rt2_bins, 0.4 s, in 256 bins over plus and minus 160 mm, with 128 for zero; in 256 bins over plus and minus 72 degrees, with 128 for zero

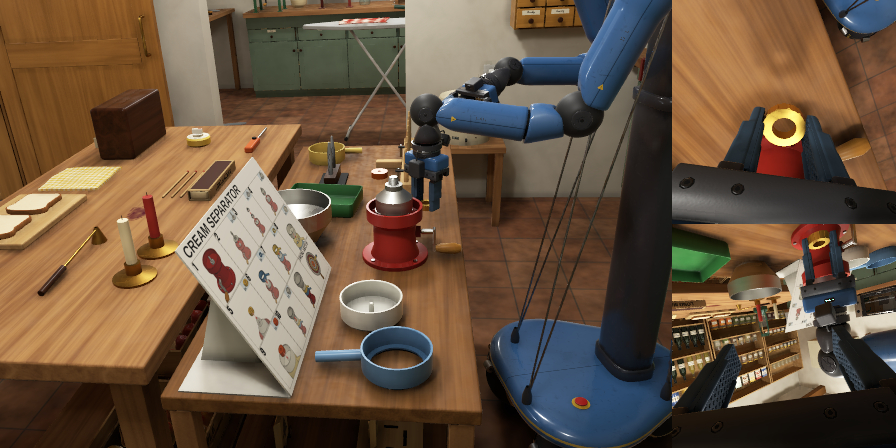R 395 -92 243, 81 47 -35, -50 87 0, 94. L 501 67 83, 0 -1 -100, -59 81 -1, 39. Base. Camera 840 1378 664, -8 -90 -42, -99 12 -6

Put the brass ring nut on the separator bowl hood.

0 128 128 128 128 128 128 1 147 102 179 128 128 155 175 128 128 128
